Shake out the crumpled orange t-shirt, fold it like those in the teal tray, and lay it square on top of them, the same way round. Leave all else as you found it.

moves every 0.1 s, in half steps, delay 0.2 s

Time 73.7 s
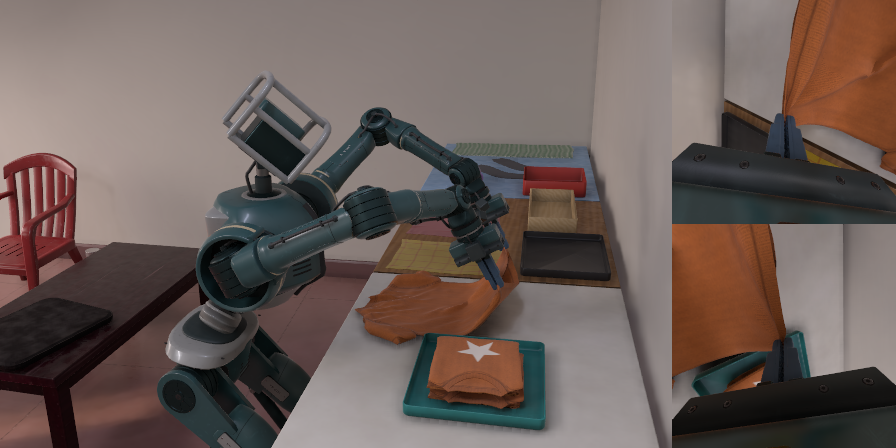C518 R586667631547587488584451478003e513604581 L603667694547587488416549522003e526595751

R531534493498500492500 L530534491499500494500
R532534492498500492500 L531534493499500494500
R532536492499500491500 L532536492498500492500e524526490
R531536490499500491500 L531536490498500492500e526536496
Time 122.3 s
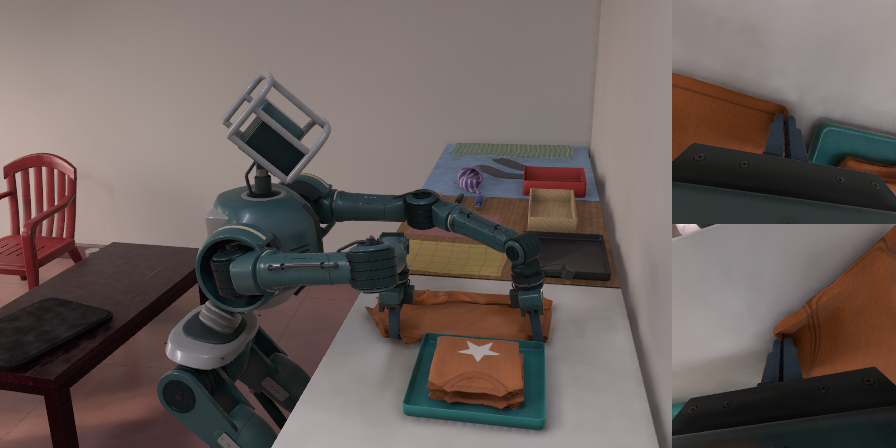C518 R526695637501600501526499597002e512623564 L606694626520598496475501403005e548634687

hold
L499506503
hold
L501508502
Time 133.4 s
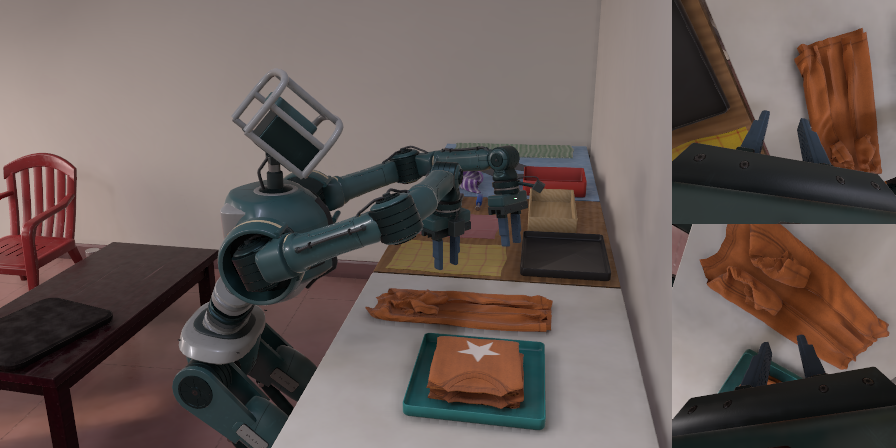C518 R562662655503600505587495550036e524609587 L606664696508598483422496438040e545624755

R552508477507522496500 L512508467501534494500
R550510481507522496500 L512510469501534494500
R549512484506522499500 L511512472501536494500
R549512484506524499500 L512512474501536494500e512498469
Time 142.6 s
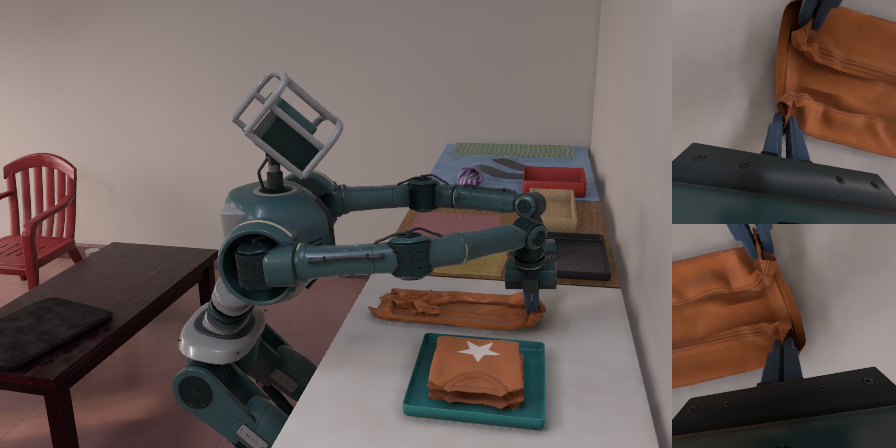C518 R606685645515597521596491474003e532630598 L613685675503598480403508524007e553636733

R482468502499500494500 L482468504499500494500
R479468504499500494500 L478466506499500494500
R477468505499500494500 L476466507499500494500e490480534
R475468506499502494500 L475468506499500494500
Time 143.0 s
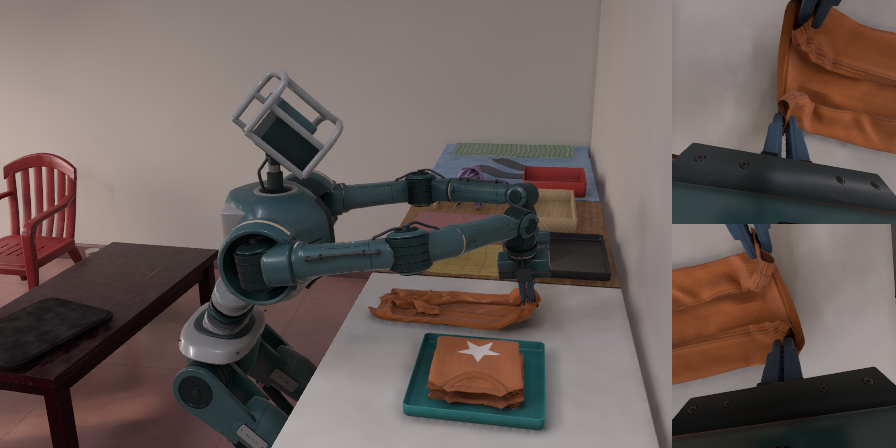C518 R602678646520596520595486473003e530625592 L610679676508597478404513524007e551634740

R473468505499502494500 L474470507499500494500
R473472505 L474472507497500495500
R473476505498500497500 L474474507497500495500
R472478508499500494500 L474476507500500496500
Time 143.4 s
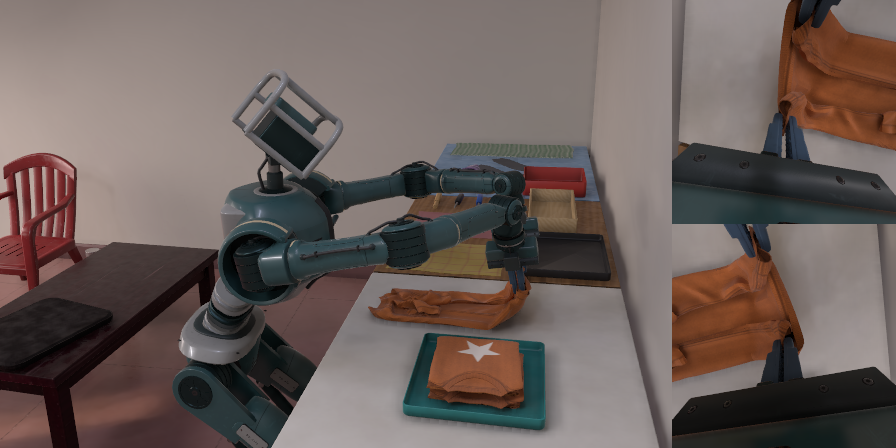C518 R596672647524595519594482473003e528619586 L604672677513596477405518524007e549631747

R471480506499500494500 L472478508500500496500
R468480506499502494500 L468480508500498496500
R468482508497502495500 L468482508499498494500
R466482509497500495500 L466482509
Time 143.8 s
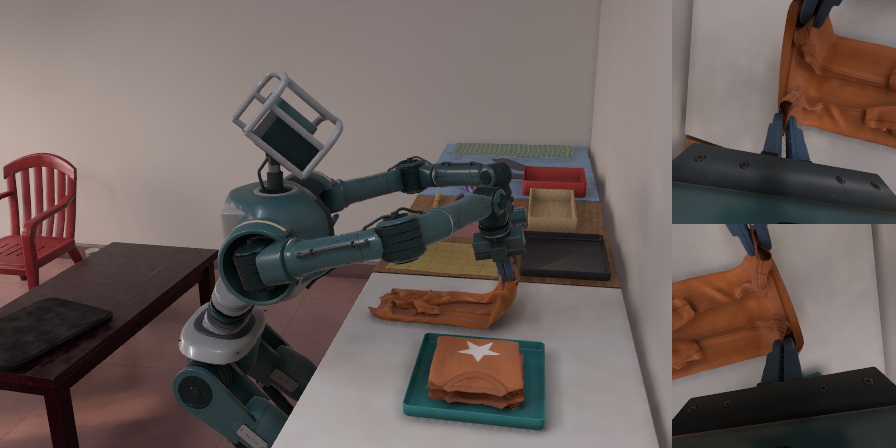C518 R591667648528595518594478473003e525615582 L599668678516596476405522523007e546629753

R465484508500500496500 L464484510498500497500
R463486509500500496500 L463486509498500497500
R461486510499500494500 L461486510499500494500e481488530
R461486510499502494500 L460488511499500494500
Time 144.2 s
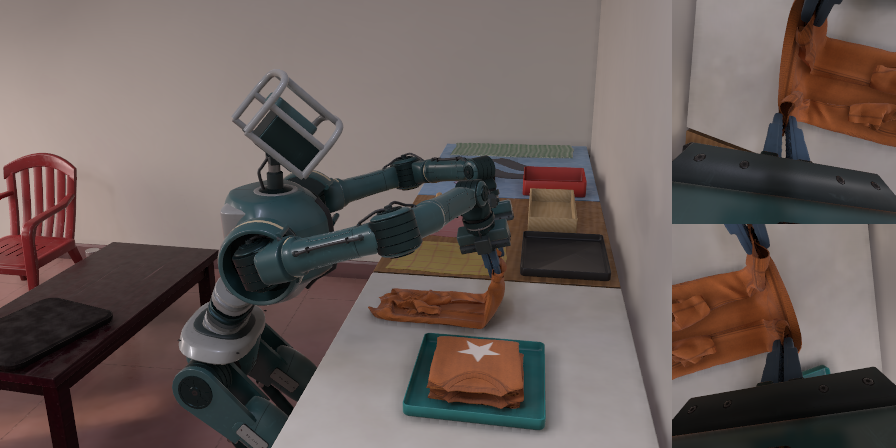C518 R583664650531594516592474472003e522611579 L591664680520595475406526522007e543628759

R461490510500502496500 L461488510500500496500
R475496506499500498500 L475494506
R491498501
hold
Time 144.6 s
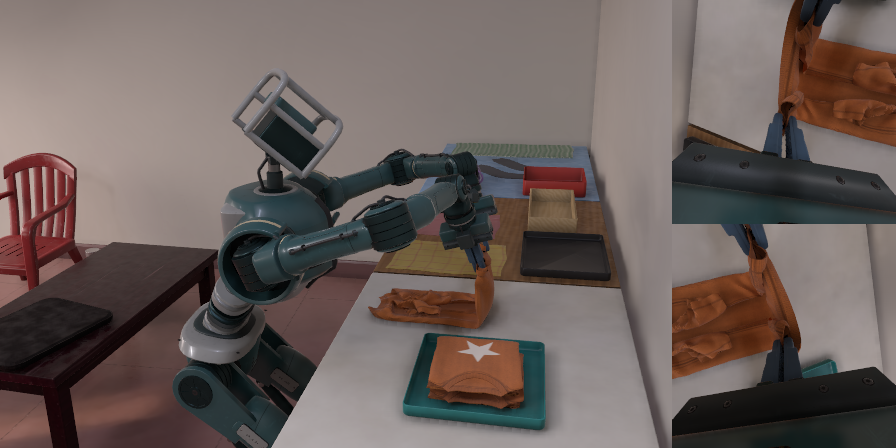C518 R575661652535592515591470472003e520608578 L583661683524594475407530522007e540627764

L500500500
hold
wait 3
B492500500
B478501500
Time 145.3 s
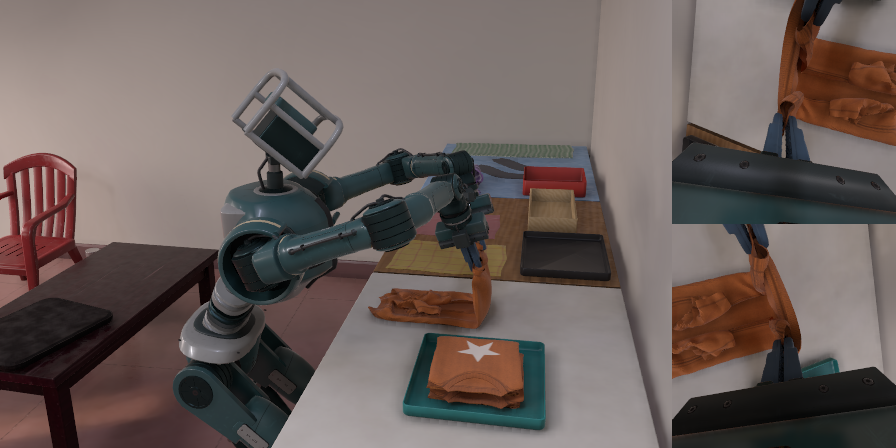C518 R575661652535593515591470472003e520608577 L583661683524594475407529522007e540627764

L496498500499500498500 B465503500
B460504500
B466503500
B482501500
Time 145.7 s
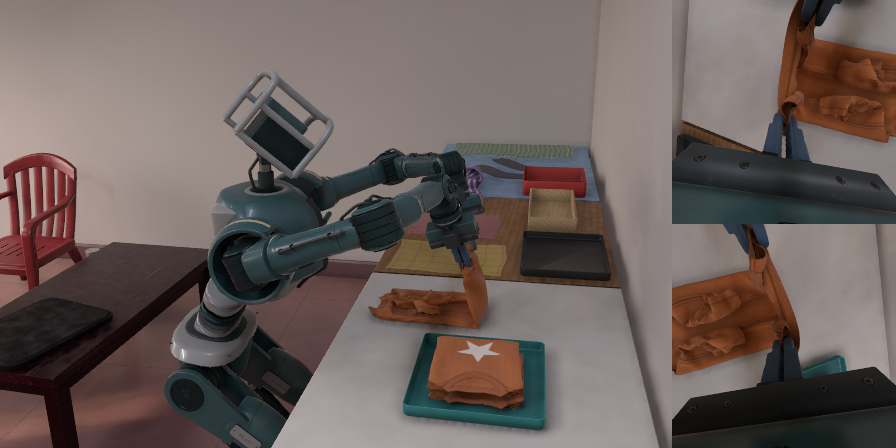C518 R562661656535592515591470472003e508608581 L570661686524594474407530522007e527627767

hold
hold
hold
hold
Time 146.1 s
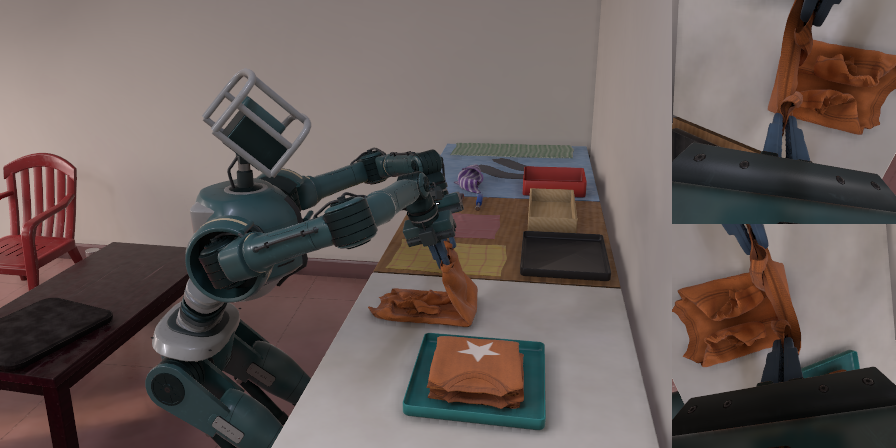C518 R558661657535593515591470472003e504608582 L566662687524594474407530521007e523627769

hold
hold
hold
R484502505 L484502505
R468504508 L468504508
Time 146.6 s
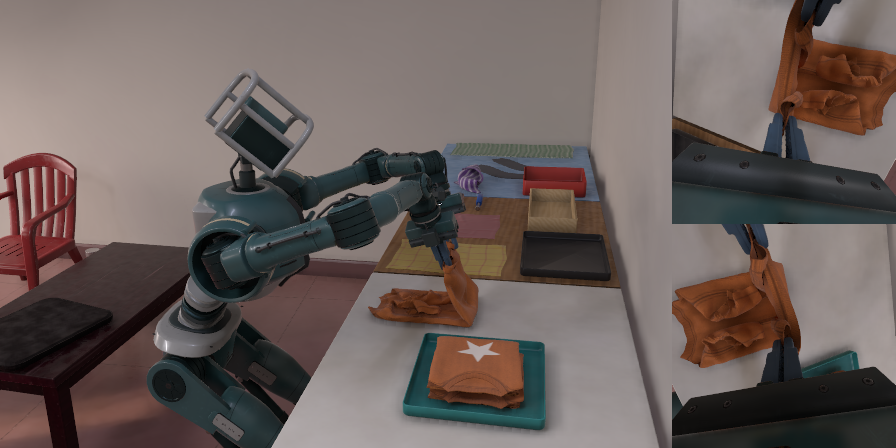C518 R558661657535593515591470472003e504608582 L566661687524594474407530522007e523627768

R461506510499500498500 L461506510499500498500
R463508509499500498500 L461508510
R466510509 L464508510
R466510509 L466510509500500500500
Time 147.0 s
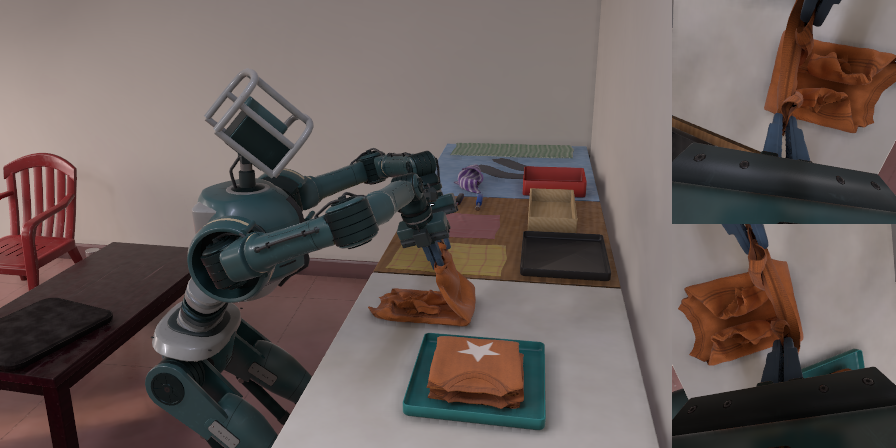C518 R551662658535592515591469472003e503606581 L559663689525593474407531521007e520628773

R468510508501500497500 L468512508
R469512507 L468512508
R470514509 L469512507499500498500
R472514508499500498500 L472512508
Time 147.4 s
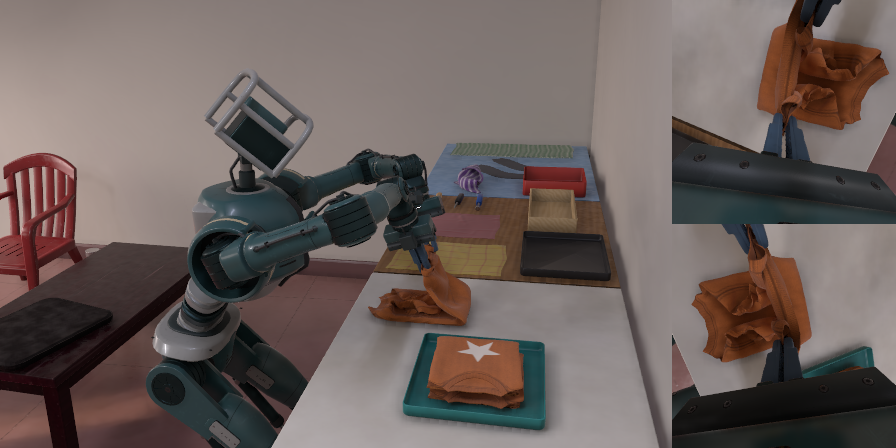C518 R544665660537592515591468472003e502606580 L552665691525593473407531521007e517629776

R472516508 L472514508
R474518507 L474518507
R474522507 L474522507502500499500
R474524507 L474524507
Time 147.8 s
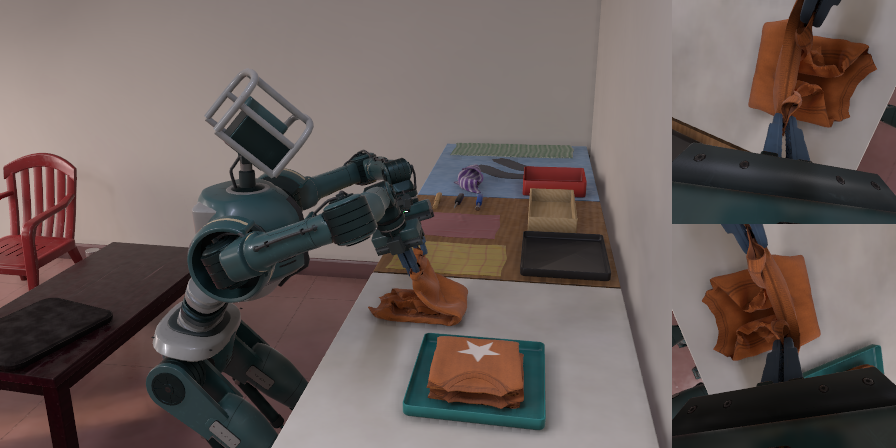C518 R538668662537591515590468472003e502606581 L546668692526593473408532521007e514630780

R474524507499500498500 L475524506
R476526507 L475526506
R478526506e505498511 L477526505e488502512
R480526505 L479526504499498498500
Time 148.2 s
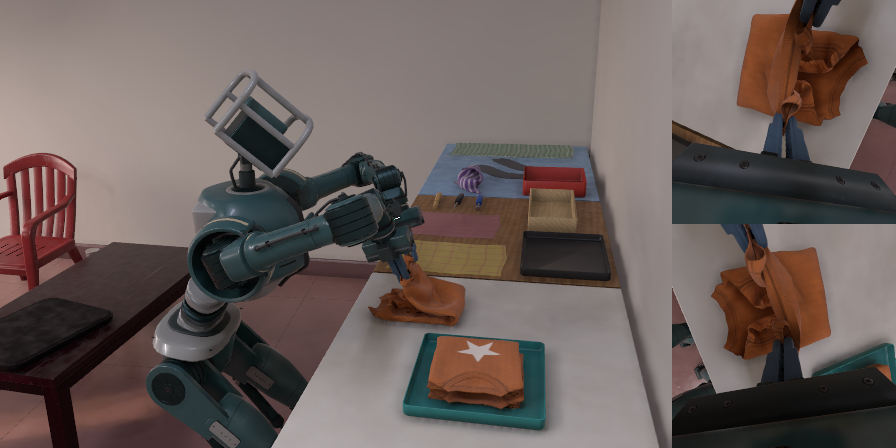C518 R533673663538591515590467473003e503606582 L541672693527593474408533521007e512632782

R483522503499502498500 L482524504
R484522505 L484524505
R486520504 L486520504
R489520502 L488518503
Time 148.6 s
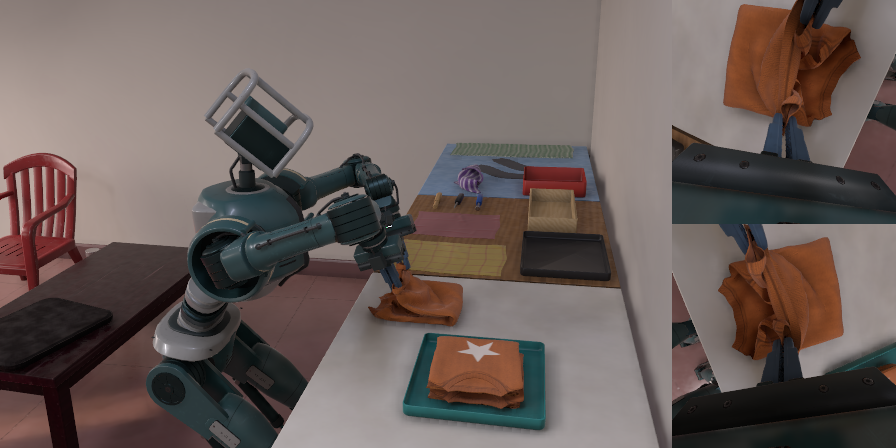C518 R529678664539591514590466472003e505607585 L536678694528592473408534520007e510634784

R489520502 L489518502
R490518504 L490518504
R490516504 L492518502
R492516502 L492516502
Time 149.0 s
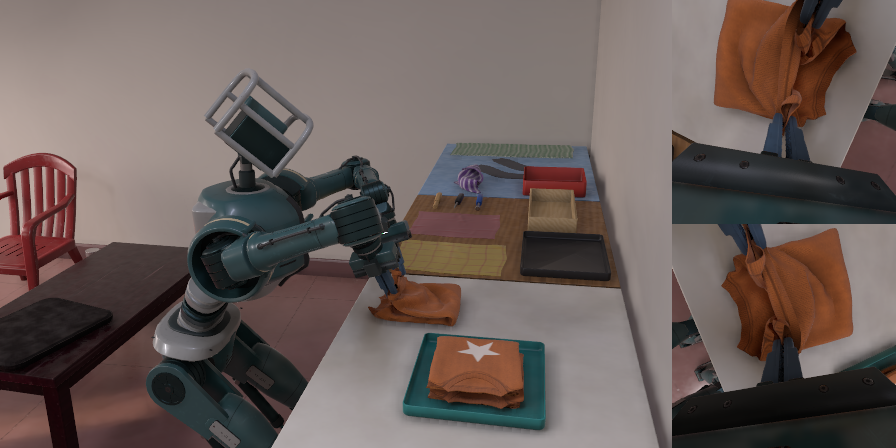C518 R526682665538591514590466472003e506609586 L534682695528592473408534520007e509635785

R494516501 L494514501
R496514500 L494514501
R497508499
hold
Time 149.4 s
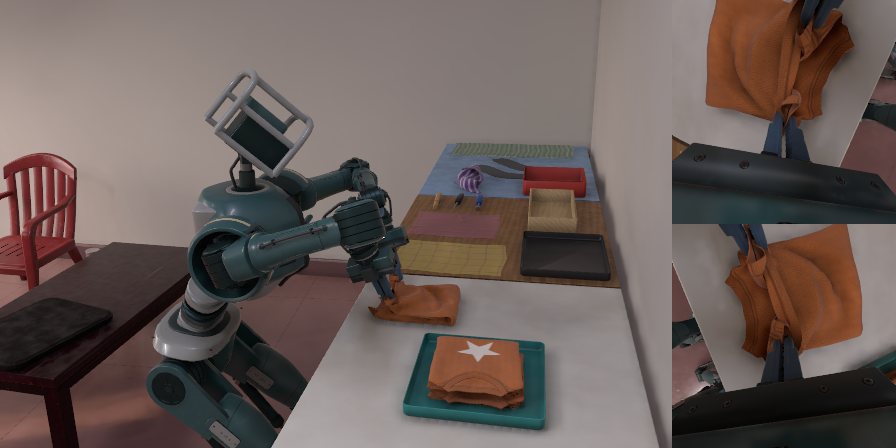C518 R524686666538591514590466472003e507610587 L532686695528592473408534520007e508637785

L500500500
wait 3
R502500499
hold
R502500499
hold
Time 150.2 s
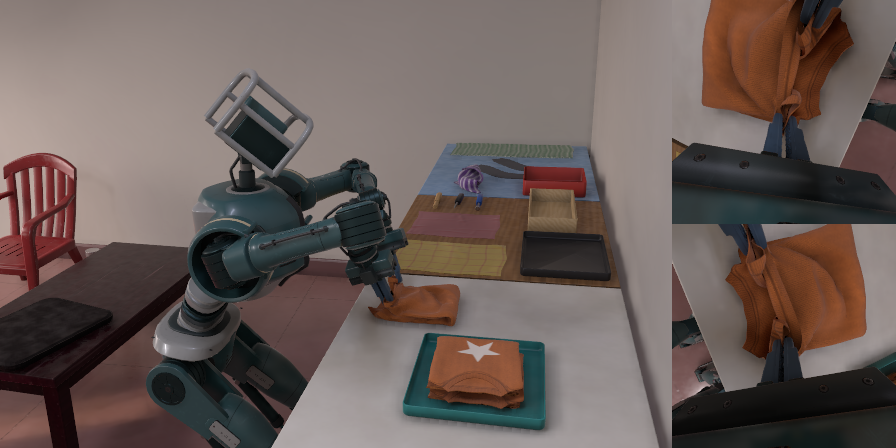C518 R524686665538591514590466472003e507610587 L532686696528592473408534520007e508637785

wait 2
R498500501501500502510 L498500501501500502506
R494500501501498502517 L497502502501502502513
R494500501502498503500 L497502502502502503500
R492502502500500504507 L494502501502500503505
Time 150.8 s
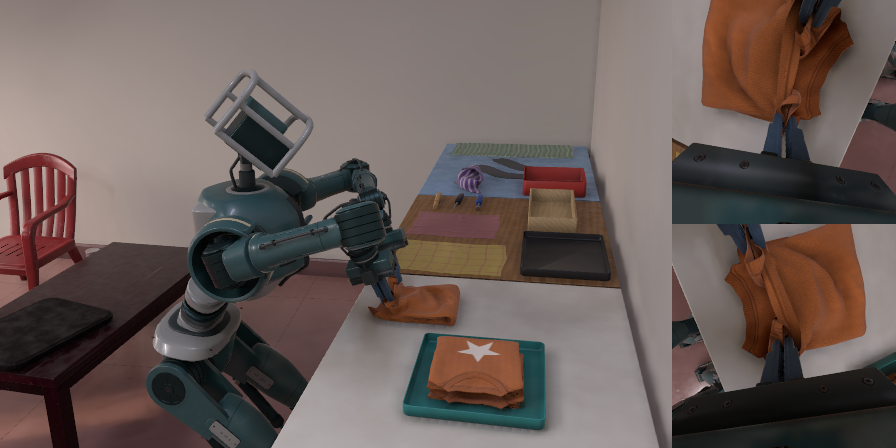C518 R524686665538591515590467472013e507611587 L532686696527593474408533521015e508637785

R492502502500500504500 L494500501502500503500
R492502502500500504500 L492500502500502504500
R489502502501500506500 L492502502501502506500
R488502503501498506500 L489502502501500506500
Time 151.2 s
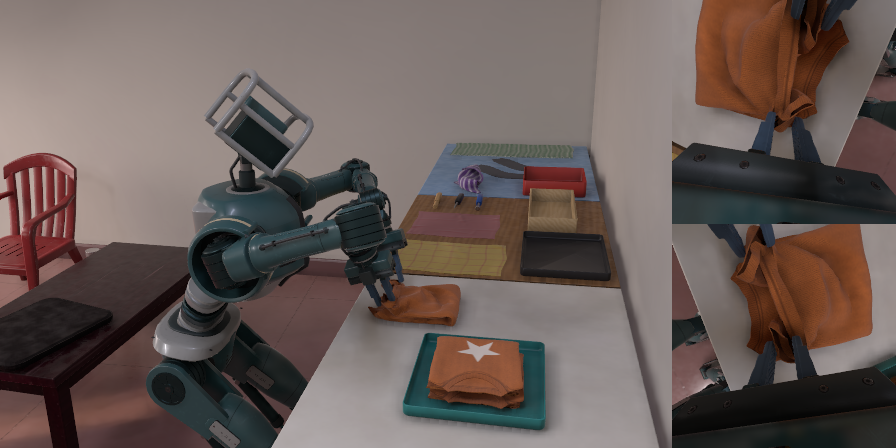C518 R522687666535593515591470472024e507611586 L530687696524594474407530522025e508637785

R486502504501498506500 L487502501501500506500
R484502505501500506500 L483502503501500506500
R483504503501500506500 L484502505501500506500
R483504503501498506500 L484502505501500506500
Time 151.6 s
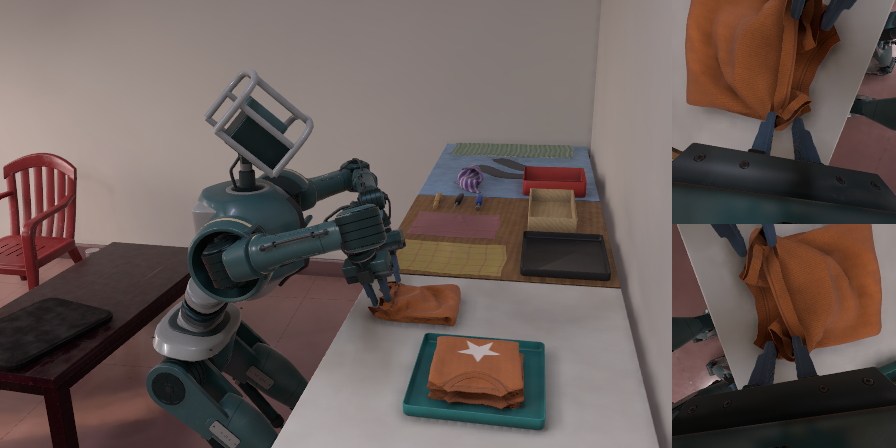C518 R519687667530594517593475473024e507612586 L528687697520595475406525522025e508637785

R486502504501498506500 L484502505501502506500
R486502504501500506500 L486502504501502506500
R490502504503500505500 L489502502501500506500
R494500501501500506500 L494500501501500506500
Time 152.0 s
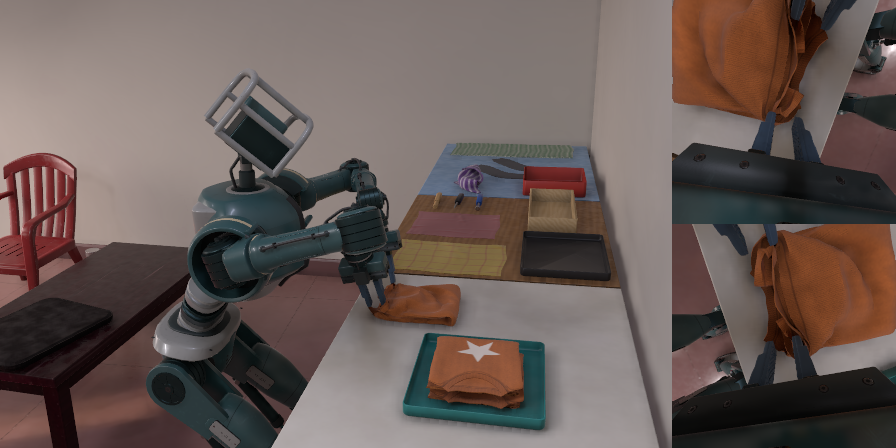C518 R516688667526595518594480473024e508613586 L524687698515596476405521523025e508637786

R497492499 L498494501
R500484500499500503511e494486501 L500486500501500502511
R502476499498500501500 L502476499
R503468498497500502520 L503468501500500500520
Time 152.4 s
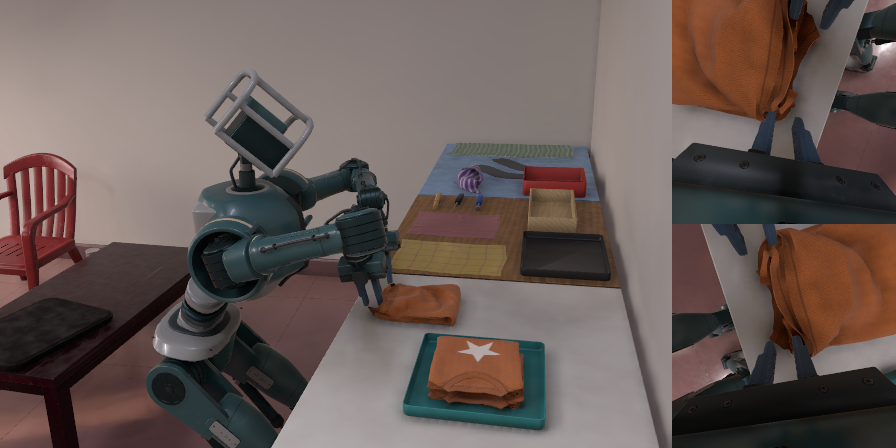C518 R515687668523596518595482473024e507612585 L524687698512597477404518524025e508636785

R504468500 L504468500
R503470498497500499505 L504472500500500500505
R505478497497500499500 L506478499
R508482498496500498500 L509482499499500498500e501488497
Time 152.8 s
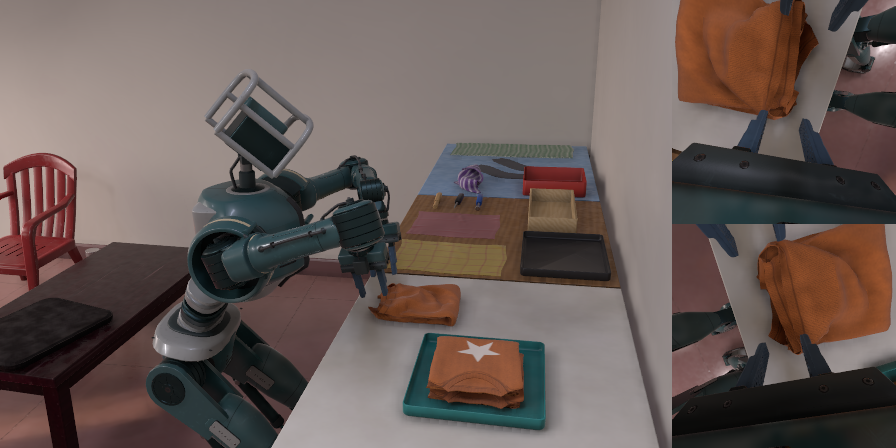C518 R516679667522596516595483473048e505609585 L524680698512597477404518523048e509634785

R511486495 L512486497498500497500e501490497
R513488494498500497500 L515488498500500496500e502490496
R515490493 L518490496
R516492495498500497500 L518492496499500498500
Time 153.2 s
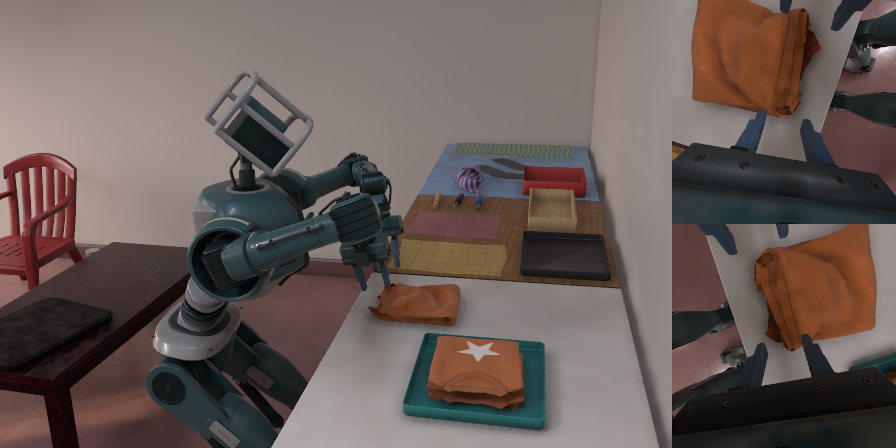C518 R518676666523596515595481474048e505607585 L526677697514596477405520523048e509632785

L512496497
hold
R500500500
hold
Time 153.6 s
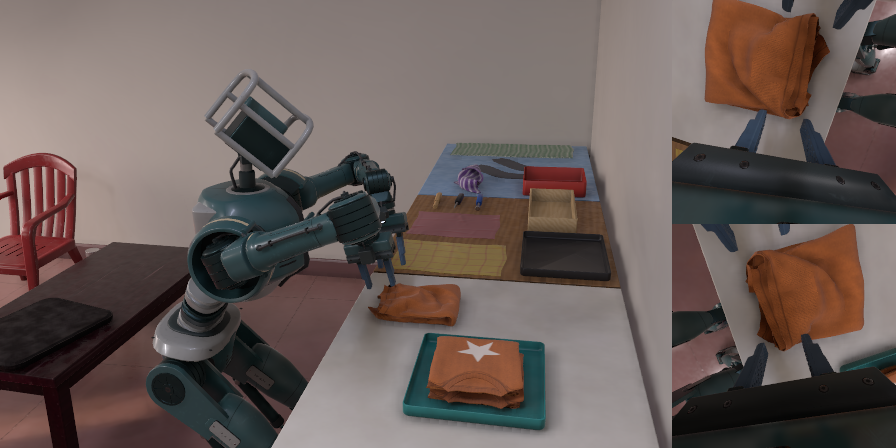C518 R520675666525596514594479474048e504606585 L529675697515596476405521523048e510631784

R500500500498500501503 L500500500500502500505
R501508497497494502500 L498508501503508501500
R501518494496486505500 L499518503504514500500
R501522494496480505500 L499522503507518500500
R501522494493480504500 L498520504507520500500
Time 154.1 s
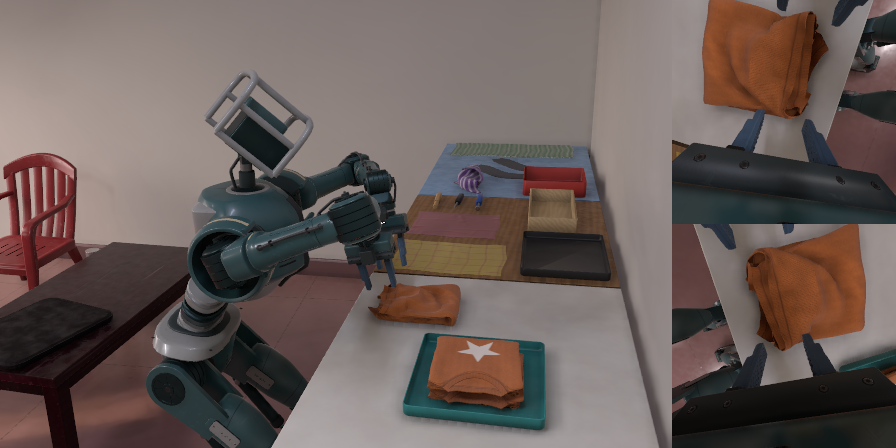C518 R521677665523596513596480479051e505608585 L529677697514596477406520529053e510632784

R501520494493480504500 L498520504507520500500
R502520496494482506500 L499520503507518500500
R501520497496482505500 L501520502507518500500
R499518498495482503500 L501520502506518501500
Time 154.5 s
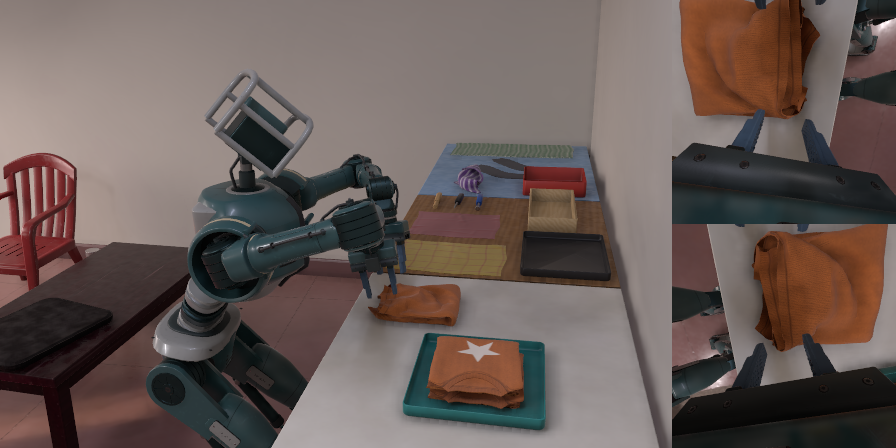C518 R521681664518598512598483494051e506611584 L529681698510598481412518543053e511634783

R500518500497488502500 L498518501503512501500
R502518499 L498516501
R500518500 L500516500
R500516500 L500518500
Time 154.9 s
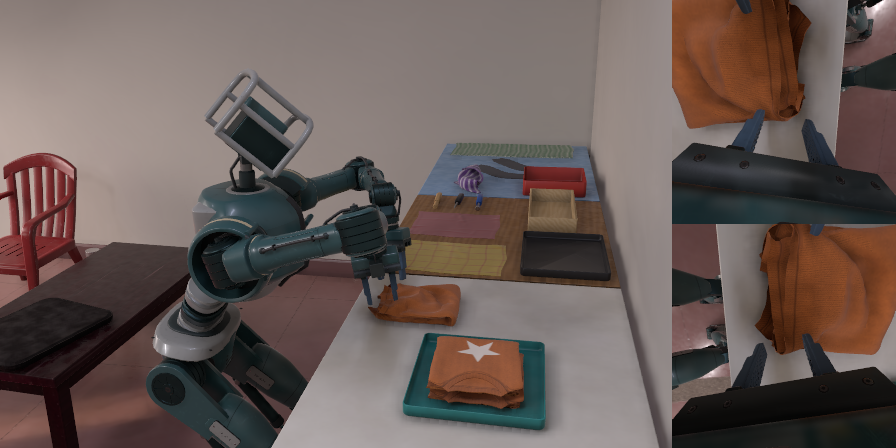C518 R521686664515598511599485503051e507614585 L529686698508598482416516551053e512635782

R500516500 L500518500
R500516500 L500516500
R500516500 L500516500
R500516500 L500516500
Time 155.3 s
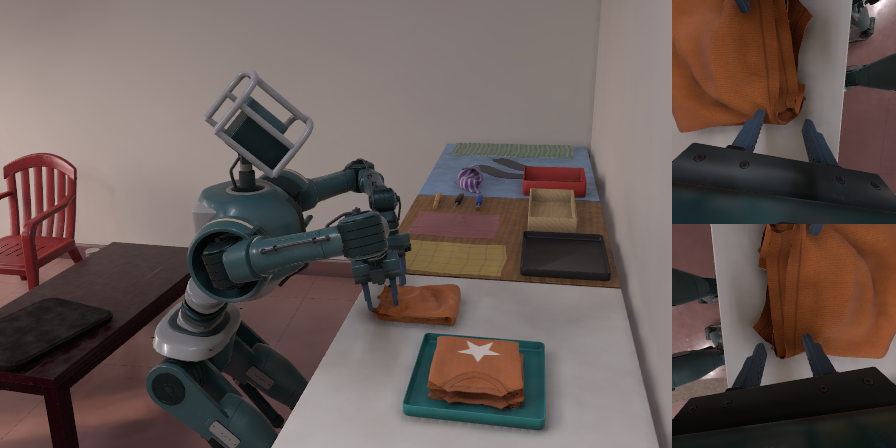C518 R521689664515598511599485503051e508615585 L529690698508598482416516551053e512637782

R500516500e502502503 L500514500
R500514500e502502503 L500514500
Re501500502
hold
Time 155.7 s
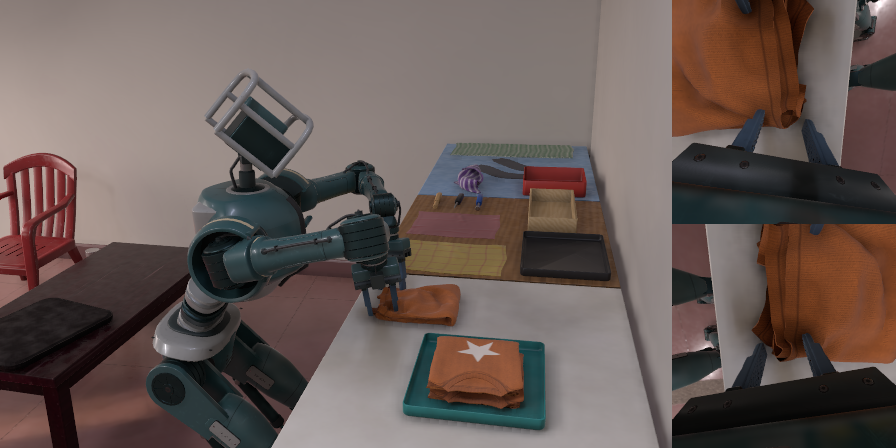C518 R521692664515598511599485503051e509616586 L529693698508598482416516551053e512638782

R500500500
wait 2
R500502500 L500502500
R500506500 L502506499
R501506502 L501506497
R503506501 L499506498
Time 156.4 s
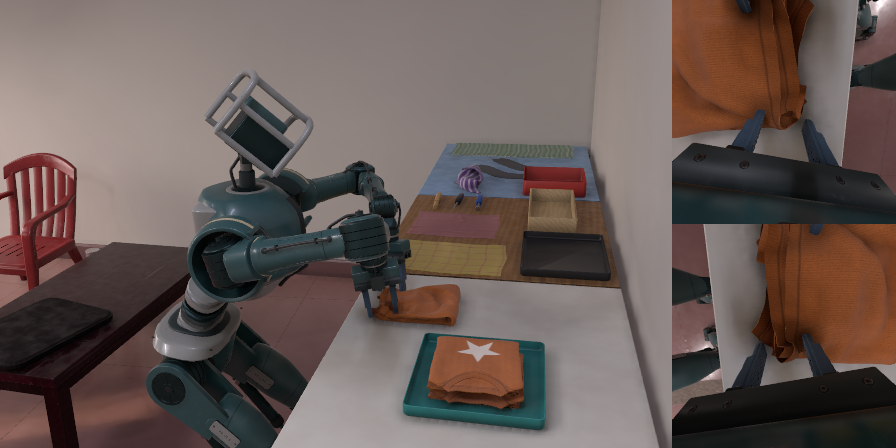C518 R521693664515598511599485503051e509617586 L529693698508598482416516551053e512638782

R503506501 L500506500
R500506500 L502506499
R500506500 L502508499
hold
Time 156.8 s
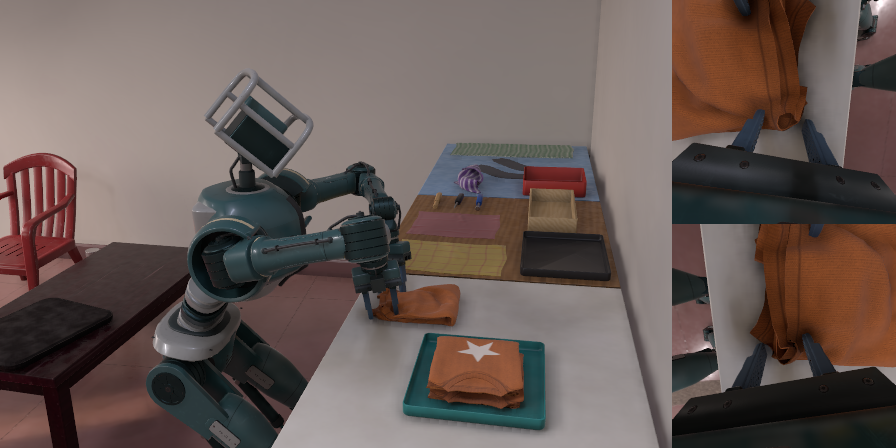C518 R521694664515598511599484503051e509617586 L529694698508598482416516551054e512639782

R500506500 L502506499
L502506499500500500500
hold
hold
hold
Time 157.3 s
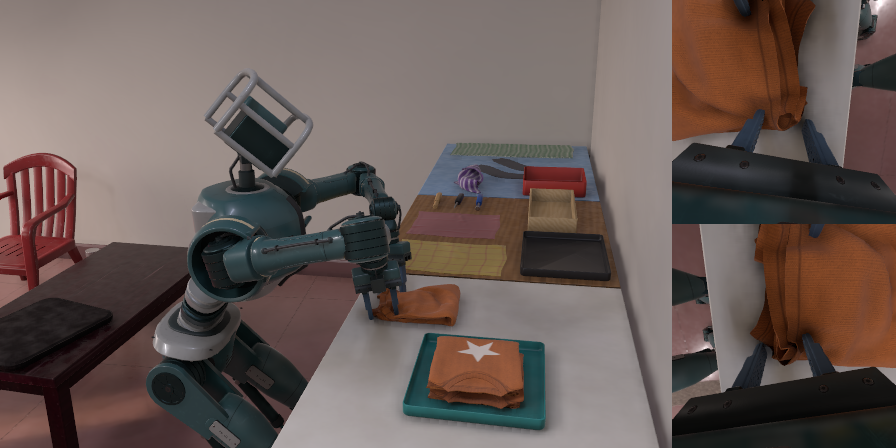C518 R521694664515598511599485503051e509617586 L529694698508598483416516551054e513639782

L502504499
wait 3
R502506499499500498495 L502506499499500498495
R503506501501500497500 L503506498
R507506500501500494493 L506504499496498498496
R507506500 L506506499496498498500
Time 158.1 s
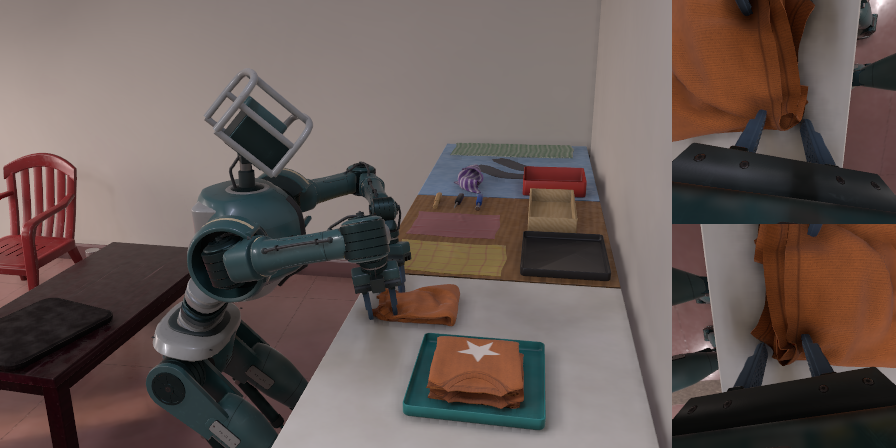C518 R521694664516598511599484503042e509617587 L529694697508598483416516551045e513639782

R506506499500500496496 L505506497498500497494
R509506499500502496500 L507506496498500497500
R507504500500502496495 L505504497498500497495
R509506499500500496500 L507504496497500495500
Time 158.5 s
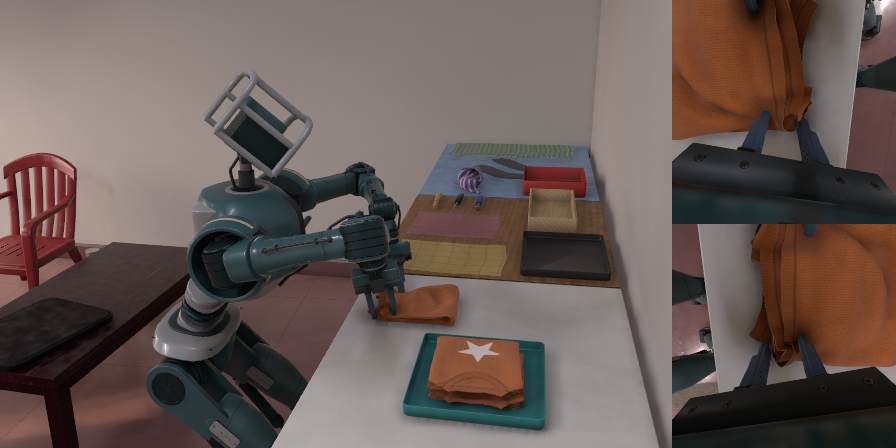C518 R522694664518598511598481502034e509617587 L530694697511598481416519551035e512639782

R506504499500500496496 L503504498498500497496
R507504500500500496500 L505506497496498498500
R507504500500500496495 L503504498496500498495
L505506497498500497500
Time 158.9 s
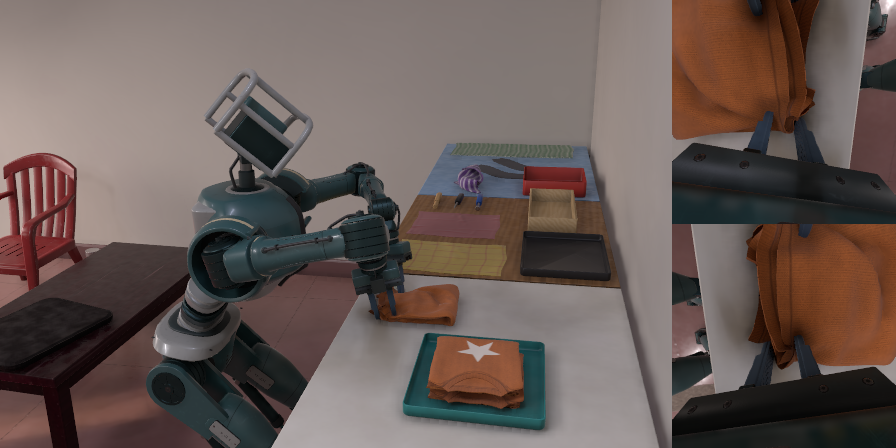C518 R523694664521597511598479502030e509617587 L530694697513597480416521550031e512639782

R504506500501500497495 L503504498498500497495
R504506500502500496500 L505504497
R502504499501500497496 L503504498499500498496
R504506500500500496500 L506504499498500497500
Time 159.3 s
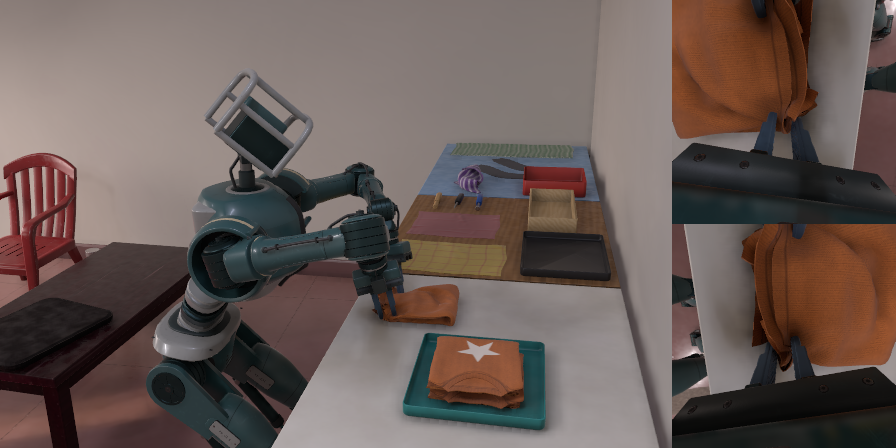C518 R524694664523597511597476502021e509617587 L531694696515597479417524550021e511639783

R503506501498500497495 L504506500498500497494
R503506501499500498500
R504506500500500500495 L502506499499498498496
R503506498501500497500 L503506498
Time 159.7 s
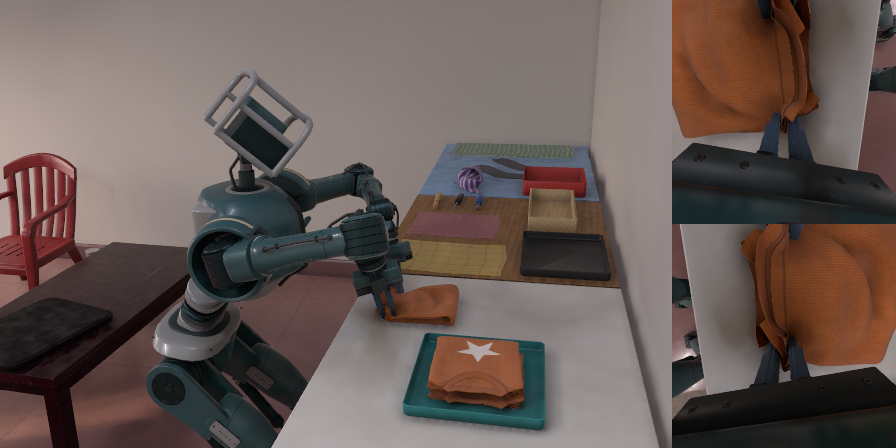C518 R524694664526596511596473502014e509616587 L532694696517596477417527550013e511640783

R502508499501500497495 L503506501500500500495
R502506499500500500495 L503506501500500500495
hold
hold
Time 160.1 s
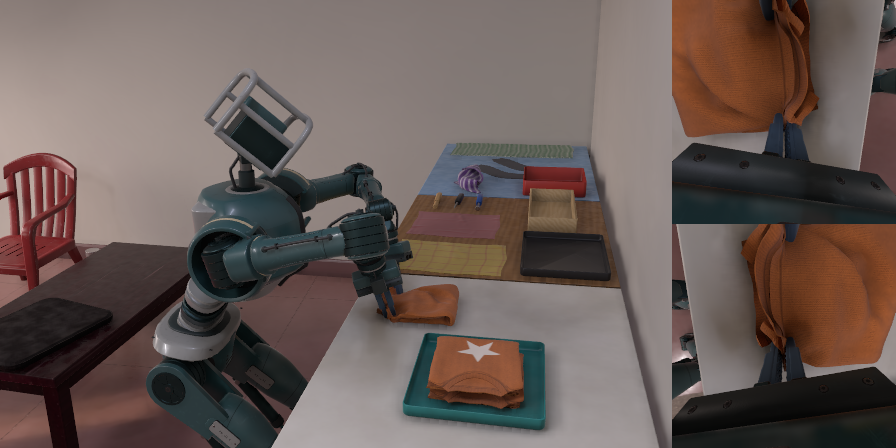C518 R525694664528595512596471502007e509616587 L532694695519595476417529549005e511640783

hold
R499508498
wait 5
R501502497499502503500 L501500502
R501498497 L501496502502498503500
R501492497498504504500 L503490501
R502488499498504504500 L503486501502498503500
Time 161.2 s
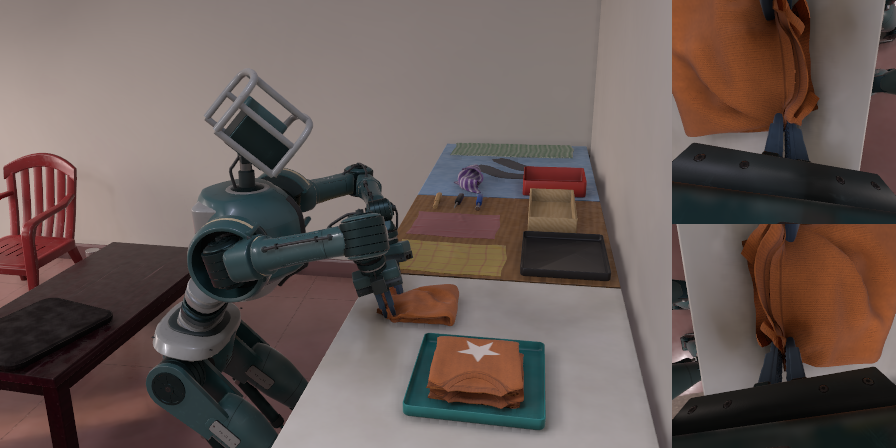C518 R525694664528595511596472501007e509616587 L532694696518595476417528549005e511640783

R502484499 L503482501502496503500
R502482499500502504500 L504480500502496503500
R503480498500504504500 L504480500502496503500
R503478498502504503500 L504478500
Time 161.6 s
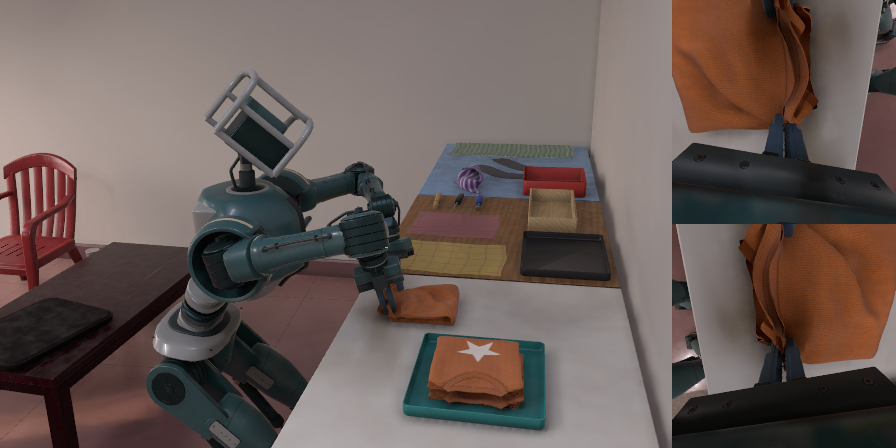C518 R525691664526596510597474500007e508614587 L533691696517596478415525547005e512638782

R505476497503504505500 L506476499500496504500
R507474496501504506500 L509474499500496504500
R508472498500504504500 L509472499500496504500
R509470499502504503500 L509470499500496504500
